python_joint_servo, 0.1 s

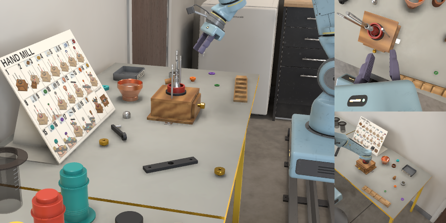R joints 21 14 -4 121 -113 -42 -87, 513 -100 967, 50 30 -81, 51 -86 0, 37. Torso joints 427. Base. Camera 230 1432 1312, 23 -91 -35, -97 -25 2
arm.servo_j([0.358, 0.238, -0.069, 2.116, -1.975, -0.739, -1.527])
arm.gripper.move(0.037)
torso.move(0.427)
base.move(0.000, 0.000, 0.000)

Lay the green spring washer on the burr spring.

arm.servo_j([0.466, 0.300, -0.104, 2.086, -1.931, -0.823, -1.644])
